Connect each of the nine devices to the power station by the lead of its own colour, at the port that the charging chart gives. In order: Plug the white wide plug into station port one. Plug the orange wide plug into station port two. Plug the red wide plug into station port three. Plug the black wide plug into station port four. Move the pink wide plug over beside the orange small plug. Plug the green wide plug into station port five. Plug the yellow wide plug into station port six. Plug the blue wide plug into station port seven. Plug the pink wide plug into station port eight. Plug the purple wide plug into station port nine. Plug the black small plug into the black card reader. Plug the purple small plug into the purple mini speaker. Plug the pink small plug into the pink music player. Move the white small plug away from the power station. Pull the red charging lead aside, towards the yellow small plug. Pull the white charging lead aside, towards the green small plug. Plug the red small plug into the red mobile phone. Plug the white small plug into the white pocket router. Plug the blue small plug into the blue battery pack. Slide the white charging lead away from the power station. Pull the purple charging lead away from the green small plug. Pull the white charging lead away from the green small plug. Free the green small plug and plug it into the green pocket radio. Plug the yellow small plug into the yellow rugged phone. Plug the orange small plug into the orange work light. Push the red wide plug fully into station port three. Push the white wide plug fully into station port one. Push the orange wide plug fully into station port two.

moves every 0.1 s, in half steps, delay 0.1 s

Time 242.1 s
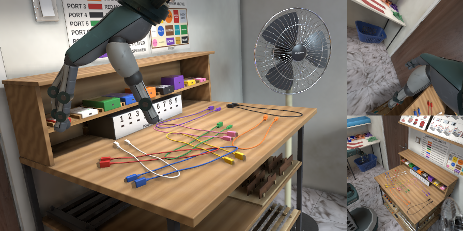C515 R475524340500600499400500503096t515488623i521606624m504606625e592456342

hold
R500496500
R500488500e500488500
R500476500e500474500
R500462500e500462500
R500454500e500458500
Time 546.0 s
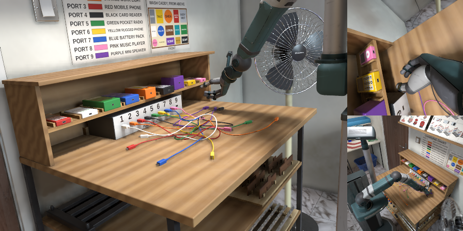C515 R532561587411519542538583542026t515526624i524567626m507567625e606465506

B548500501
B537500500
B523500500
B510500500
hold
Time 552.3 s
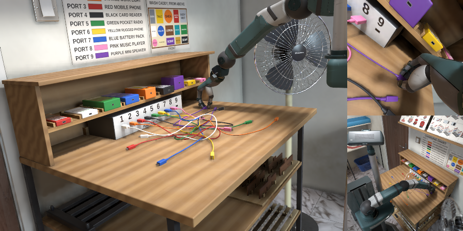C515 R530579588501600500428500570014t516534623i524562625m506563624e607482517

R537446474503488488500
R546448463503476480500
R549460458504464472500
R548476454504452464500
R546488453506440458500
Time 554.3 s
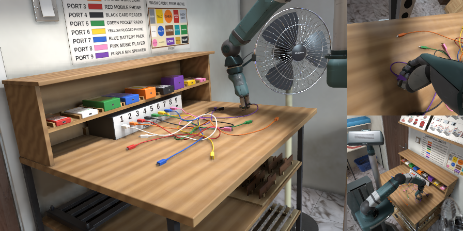C515 R566575558517585549502550413014t516534623i524562625m506563624e608463509

R463516500484464496500
R453508491492476498500
R452506487496482499500
R458506488498486500500
R469504493498490500500
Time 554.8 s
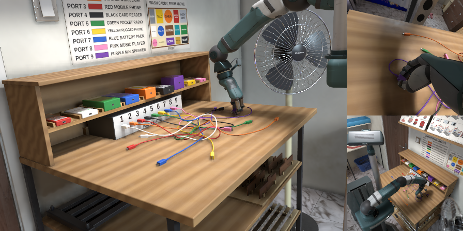C515 R555579556507590543529539413013t515534623i524562625m507564625e601479509

R484502496
hold
hold
Rt501506499m499497499
R500500500
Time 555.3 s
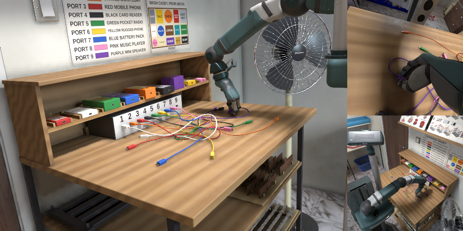C515 R553579556506590543531539413013t515534623i524562625m507563625e600481509

hold
Rt500503499i500498500m500499500
Rt500500499i500499500m501500500
Rt500498500i500502500m501502500
Rt500498500i500503500m500503500
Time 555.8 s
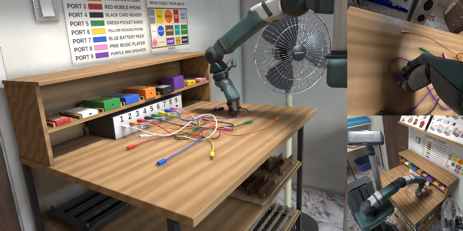C515 R553579556506590543531539413015t515532623i524562625m507563625e600481509

Rm500503500
hold
Rt500494500i500505500m500507501
R500498500t500493500m500508501
R500490500i500505500m499509501
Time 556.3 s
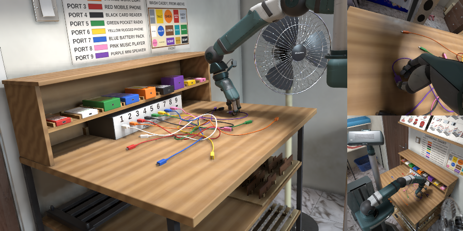C515 R553579556506590543531539413022t515529624i524567625m507566624e600481509

R500480500m499508501
R500470498505510503500t500504501i500496501m500497501
R502466499515528508500t500504501i500496500m500490500
R507472497524550512500i500495500m500489500
R509482498529568517500t500504500i500495500m500494500
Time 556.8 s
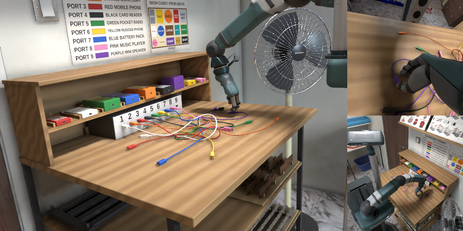C515 R554572556511586550512549413022t515528625i524566625m506565625e602471507

R509488498530578521500i500498500m500500499
R509490498527582525500t500507498i499496499m500499499
R508492500522582528500t500501500i500498500m500498500
R510494500517582531500t500504499i500497500m500496500
R510494502515580534500t500505498i500496499m500495499
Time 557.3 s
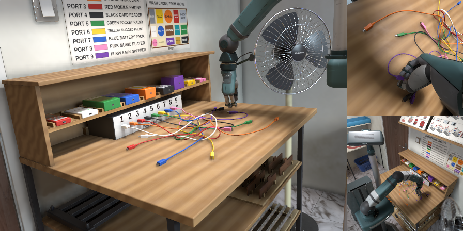C515 R557570556531579552443560443014t515533624i524561625m506562625e608456504

R510494502512580538500t500498500i500501500m500501500
R510494500507580541500
R512494501504578544500
R512494501501576548500t500498501
R514496503498576551500
